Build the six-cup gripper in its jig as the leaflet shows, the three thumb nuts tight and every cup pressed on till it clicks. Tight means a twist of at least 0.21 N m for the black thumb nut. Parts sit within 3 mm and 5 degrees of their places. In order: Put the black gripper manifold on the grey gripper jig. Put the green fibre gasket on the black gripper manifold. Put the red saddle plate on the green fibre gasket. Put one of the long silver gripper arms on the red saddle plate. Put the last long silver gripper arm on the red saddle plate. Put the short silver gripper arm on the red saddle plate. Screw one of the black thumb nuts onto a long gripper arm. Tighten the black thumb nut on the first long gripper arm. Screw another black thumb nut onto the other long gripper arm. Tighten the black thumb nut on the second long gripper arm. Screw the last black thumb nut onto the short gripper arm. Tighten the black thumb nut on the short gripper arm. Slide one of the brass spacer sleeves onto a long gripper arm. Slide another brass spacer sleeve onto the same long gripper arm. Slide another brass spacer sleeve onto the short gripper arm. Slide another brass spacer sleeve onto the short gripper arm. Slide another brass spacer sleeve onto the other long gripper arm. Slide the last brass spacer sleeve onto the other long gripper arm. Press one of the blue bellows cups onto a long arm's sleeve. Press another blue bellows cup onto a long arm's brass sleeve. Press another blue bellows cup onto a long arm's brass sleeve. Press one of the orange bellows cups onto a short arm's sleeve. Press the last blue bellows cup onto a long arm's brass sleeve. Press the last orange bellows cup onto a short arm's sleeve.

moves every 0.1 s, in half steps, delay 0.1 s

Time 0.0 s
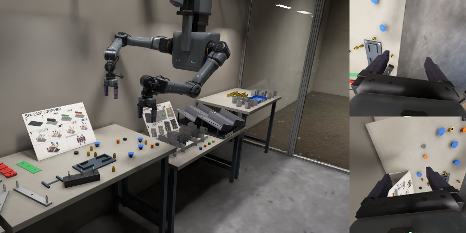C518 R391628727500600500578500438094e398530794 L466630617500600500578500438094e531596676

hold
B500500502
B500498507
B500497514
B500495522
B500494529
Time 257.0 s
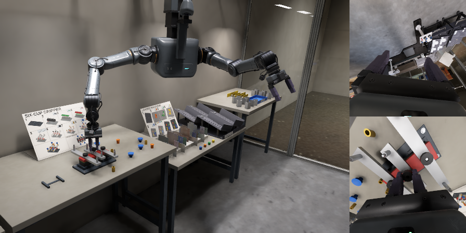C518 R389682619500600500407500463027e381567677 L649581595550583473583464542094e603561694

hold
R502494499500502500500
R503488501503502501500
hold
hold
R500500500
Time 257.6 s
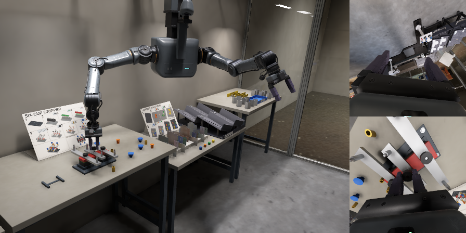C518 R389680619500600501407500464027e380567677 L649581595550583473583464542094e603560694

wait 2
R500502500498500501500
R500506500
R500510500
R500512500499500498500
R500512500
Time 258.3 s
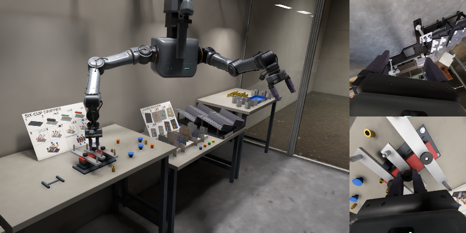C518 R389682619499600500407499464027e381567677 L649581595550583473583464542094e603560694

R500500500
hold
hold
hold
hold
hold
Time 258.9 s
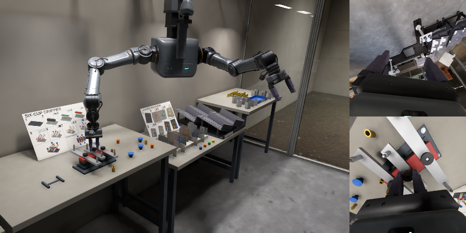C518 R389682619500600500407500464027e381567677 L649581595550583473583464542094e603561694

R500494500
R501488502501500502500
hold
R500498500
hold
hold
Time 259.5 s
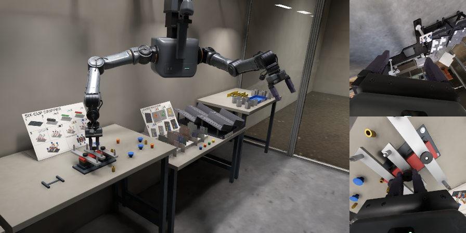C518 R389681619499600500407499464027e380566677 L649581595550583473583464542094e603560694

R500502500
R498506501
hold
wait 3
R500502500499500498500
R502506499
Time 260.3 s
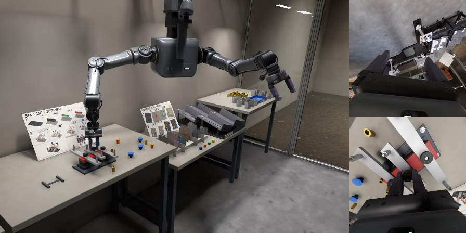C518 R389681619499600500407499464027e380567677 L649581595550583473583464542094e603560694

R500508500
R500510500
R500512500
R500510500
hold
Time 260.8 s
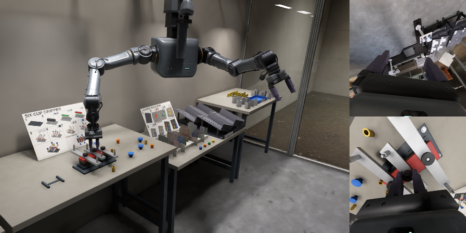C518 R389684619500600500407500464027e381568677 L649581595550583473583464542094e603561694

hold
R498500501498544501500
R498500501498588501500
R497500499500602500500
R497500499500602500500
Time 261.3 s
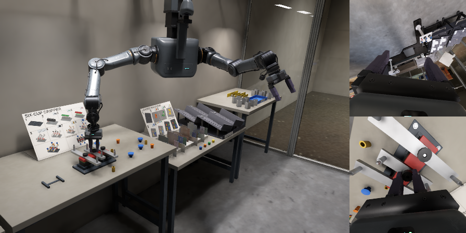C518 R389684619500600500400500496027e381569677 L649581595550583473583464542094e603561694

R497500499498602501500
R497500499498604501500
R497500499500604500500
R497500499500602500500
R496500500498602501500
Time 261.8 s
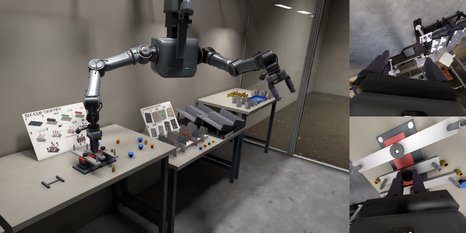C518 R389684619500600500450500586027e381571678 L649581595550583473583464542094e603561694

R496500500500602500500
R496500502500602500500
R496500502500604500500
R496500502500604500500
R496500502500602500500e499502503
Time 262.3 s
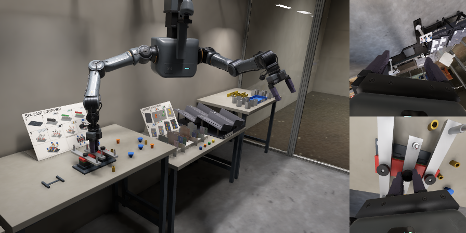C518 R389684619500600500535500594027e381572679 L649581594550583473583464542094e603561694

R496500502500602500500
R496500502500602500500
R496500502498602501500
R496500502498604501500
R496500502500604500500
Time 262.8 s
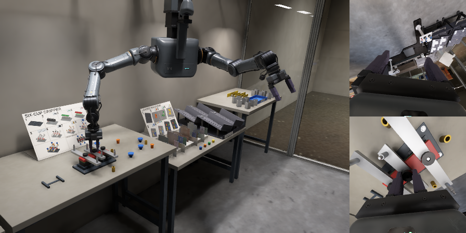C518 R389684619500600500597500523027e381574680 L649581594550583473583464542094e603560694

R497500504500602500500e499502503
R499500503500602500500
R499502503500602500500
R499502503500602500500
R499502503500596500500
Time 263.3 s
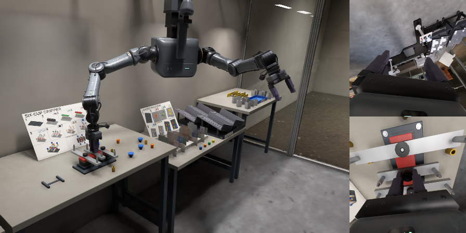C518 R389684619500600500572500431027e381576681 L649581594550583473583464542094e603560694

R499500503500560500500
hold
hold
hold
R498502501500500500511
hold
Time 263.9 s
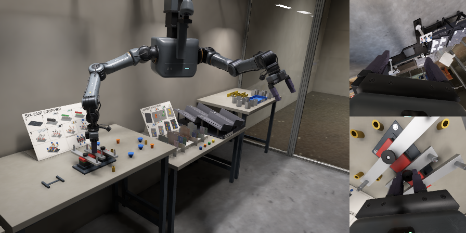C518 R389684619500600500534500406027e381577681 L649581594550583473583464542094e603560694

hold
hold
hold
R502500499
R502498499500474500500
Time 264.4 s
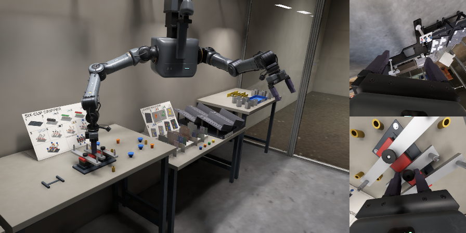C518 R389685619500600500534500406038e381577681 L649581595550583473583464542094e603560694

R500498500500434500500
R500500500500408500500
R500500500500398500500
R500500500500398500500
R499500498500398500500
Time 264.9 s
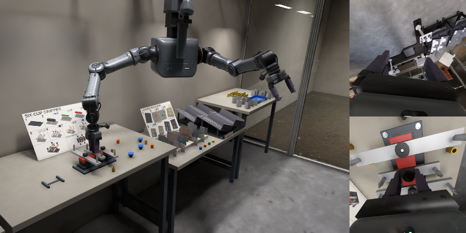C518 R389685619500600500583500444038e381575681 L649581595550583473583464542094e603560694

R502500499500398500500
R502500499500398500500
R501500502500398500500
R500500500500398500500e499486494
R500500500501398502500
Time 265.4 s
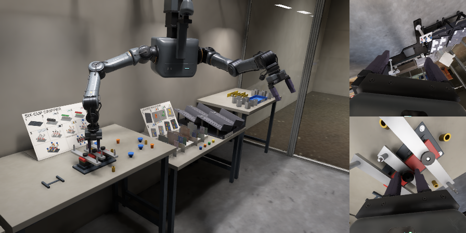C518 R389685619500600500589500546038e381573679 L649581595550583473583464542094e603561694

R499498498501398502500
R498500501500398500500
R500500500500398500500
R500500500500398500500
R502500499500398500500
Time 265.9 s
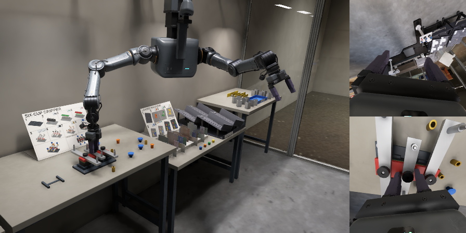C518 R389685619500600500510500599038e381571678 L649581595550583473583464542094e603561694

R500500500500398500500
R498500501500398500500
R500500500500398500500
R500500500501398502500
R500500500500398500500
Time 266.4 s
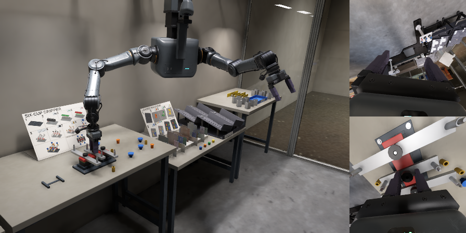C518 R389685619500600500430500571038e381570678 L649581595550583473583464542094e603561694

R500500500500398500500
R500500500500398500500
R500500500500398500500
R500500500500398500500
R500500500500398500500
